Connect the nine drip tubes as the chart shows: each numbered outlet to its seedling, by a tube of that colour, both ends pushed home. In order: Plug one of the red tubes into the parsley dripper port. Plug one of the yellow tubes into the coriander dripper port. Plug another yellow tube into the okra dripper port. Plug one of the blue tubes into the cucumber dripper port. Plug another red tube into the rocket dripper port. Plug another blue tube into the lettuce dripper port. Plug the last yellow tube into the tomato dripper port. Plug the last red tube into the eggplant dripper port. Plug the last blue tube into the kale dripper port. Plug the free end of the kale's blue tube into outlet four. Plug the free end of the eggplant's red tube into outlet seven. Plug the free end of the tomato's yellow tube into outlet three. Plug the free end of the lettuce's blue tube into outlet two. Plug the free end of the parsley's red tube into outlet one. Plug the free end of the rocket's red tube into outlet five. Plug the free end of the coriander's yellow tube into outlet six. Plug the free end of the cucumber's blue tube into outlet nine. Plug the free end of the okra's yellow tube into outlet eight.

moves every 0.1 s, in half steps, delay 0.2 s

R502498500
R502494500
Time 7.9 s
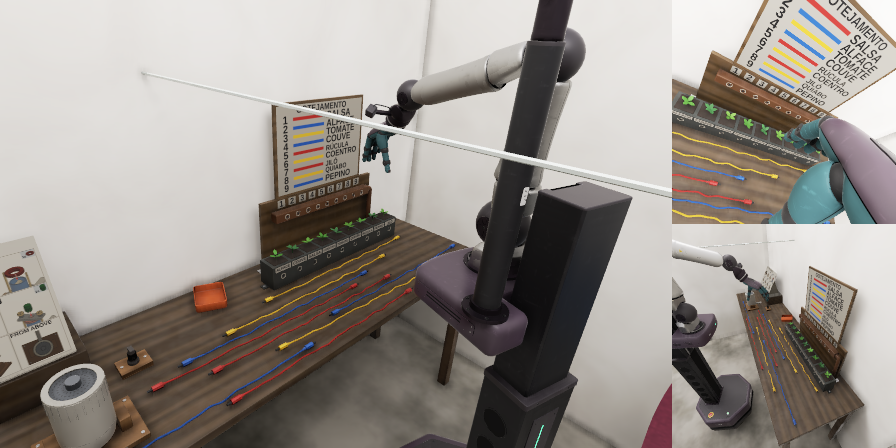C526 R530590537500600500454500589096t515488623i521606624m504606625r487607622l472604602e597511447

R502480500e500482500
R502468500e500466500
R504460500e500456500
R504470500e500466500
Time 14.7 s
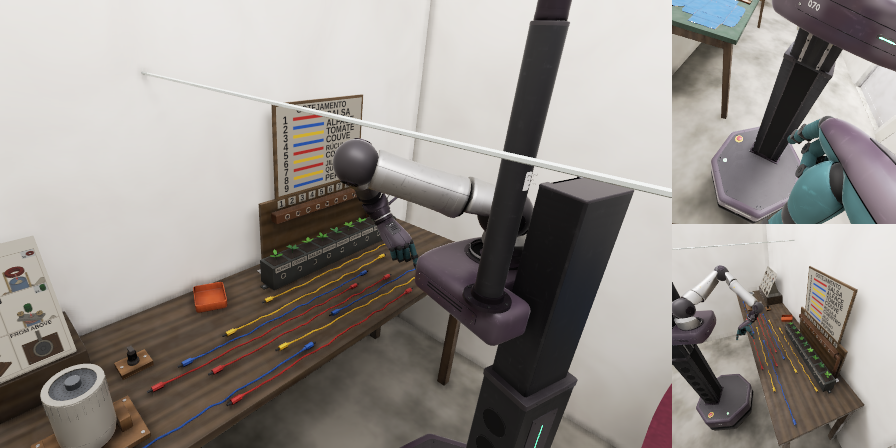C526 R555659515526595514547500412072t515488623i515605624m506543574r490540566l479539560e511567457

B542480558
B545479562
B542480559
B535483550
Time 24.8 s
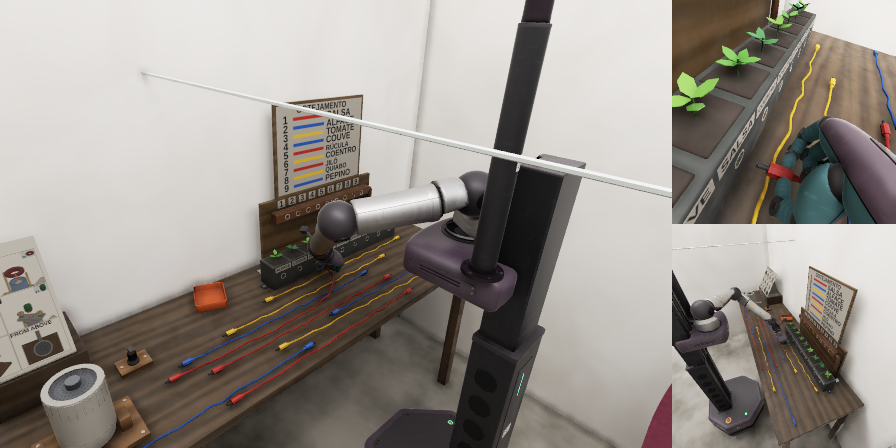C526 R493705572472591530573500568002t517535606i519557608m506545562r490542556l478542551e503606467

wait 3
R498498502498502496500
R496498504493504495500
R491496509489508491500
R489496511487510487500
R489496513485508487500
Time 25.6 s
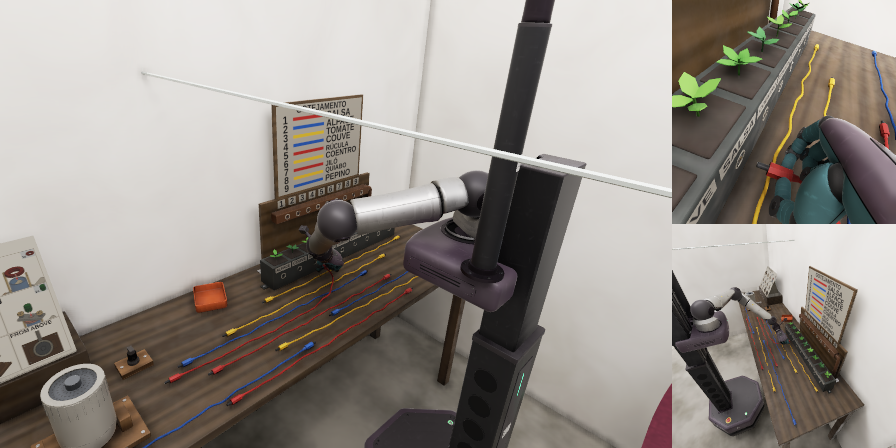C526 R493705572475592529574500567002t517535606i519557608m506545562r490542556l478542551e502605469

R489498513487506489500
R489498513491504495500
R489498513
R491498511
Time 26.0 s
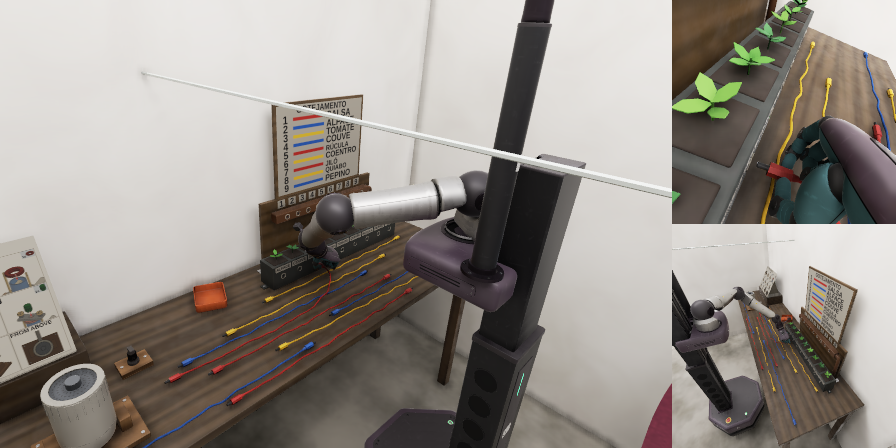C526 R491705574482596522577500564002t517535606i519557608m506545562r490542556l478542551e501604475

R493498511
R497498506500500500500
hold
hold
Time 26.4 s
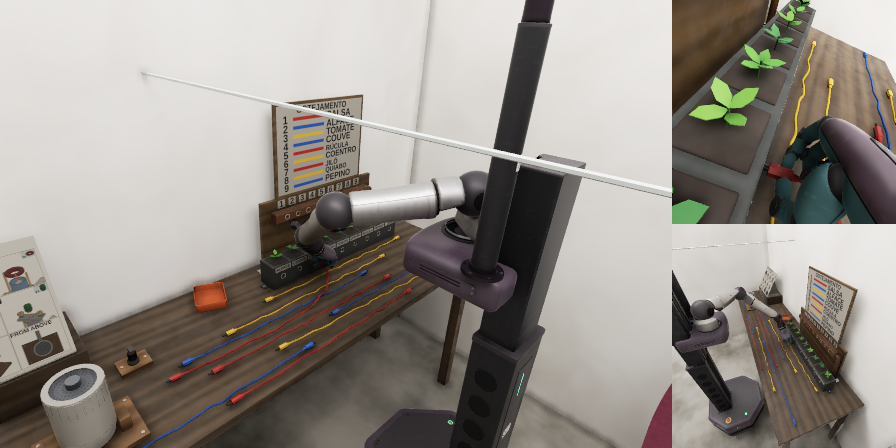C526 R489705576483596521578500563002t517535606i519557608m506545562r490542556l478542551e501604477

hold
R495498507
R489498511
R485498513
R485498513
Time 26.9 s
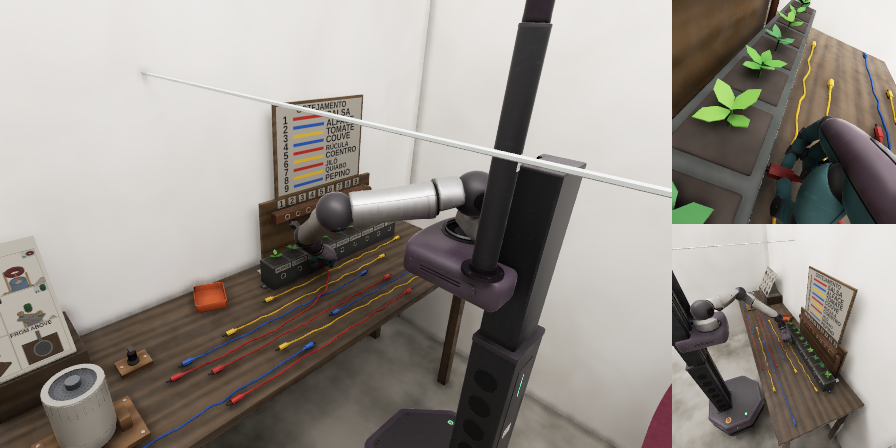C526 R489705576483596521578500563001t516535606i519557608m506545562r490542556l478542551e501605478

R485496513
R483496514
R481496514
hold
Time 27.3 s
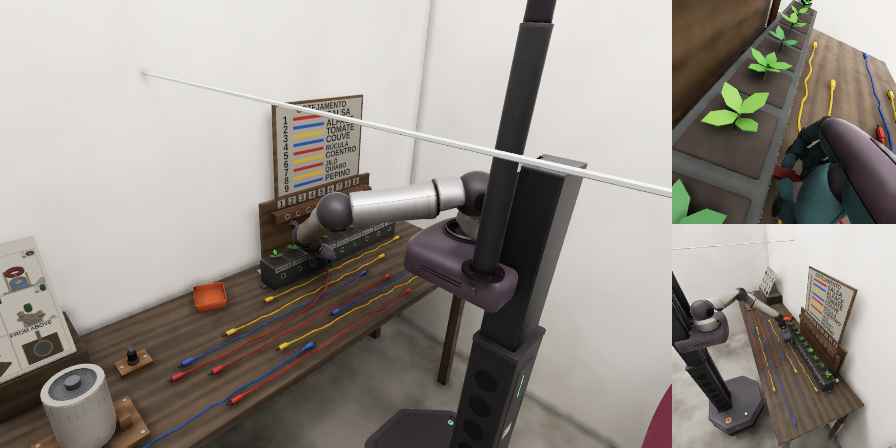C526 R488705577484596521578499562001t514535605i519558608m506545562r490542556l478542551e501605479

hold
R483496512
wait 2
R483494510
R483494508
R481494508
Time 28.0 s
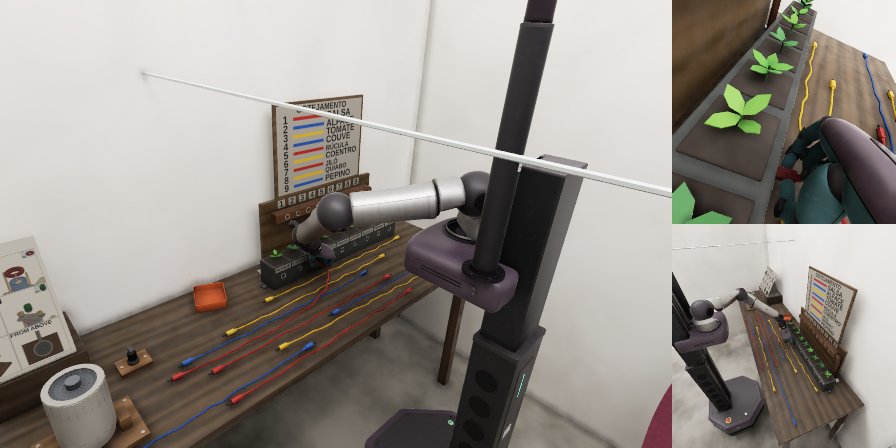C526 R488705578484596521578499562000t513536605i519558608m506545562r490542556l478542551e501606480

R479496510
R479498510
R479500510
R487500509
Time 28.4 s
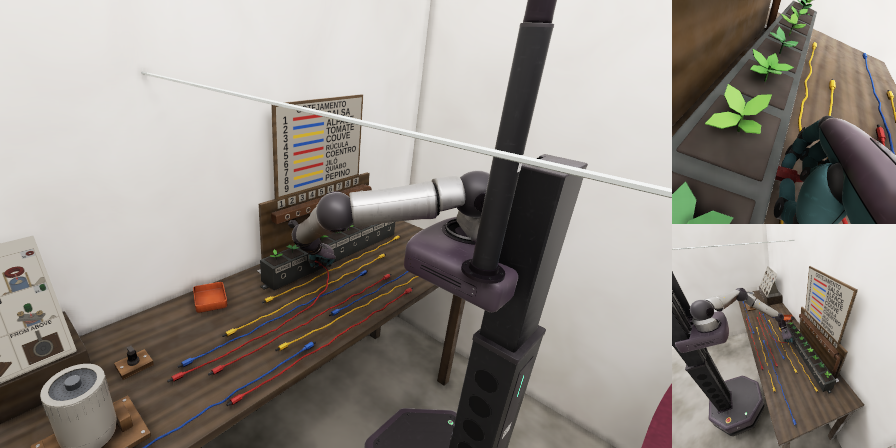C526 R487705578484596522578500562001t514536605i519558608m506545562r490542556l478542551e501606480

R487500511
R487498511
R487496511
hold
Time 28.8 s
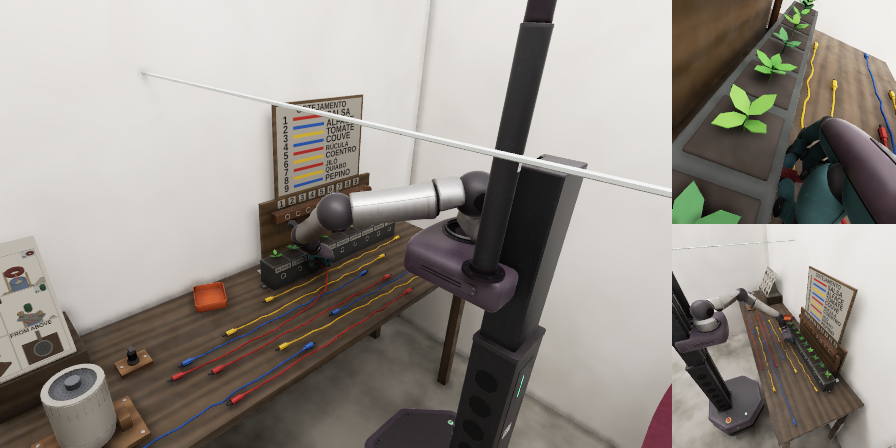C526 R487705578484596522578499562000t514536605i519558608m506545562r490542556l478542551e501606480

R485496511
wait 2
R490496505
R498496498
R502496496
R503498494t505517491i504482489r500501500
R502498496t501506497i501493497
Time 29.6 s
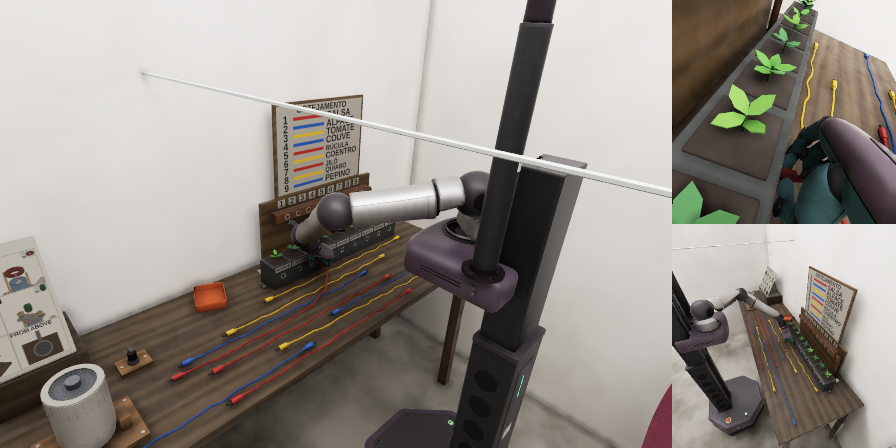C526 R487705578483596522578500562001t515536605i519558608m506545562r490542556l478542551e501605479

Rt499499500i500501500r500499500
Rt499497501i500503500r500499500
Rt499496500i500503499
hold
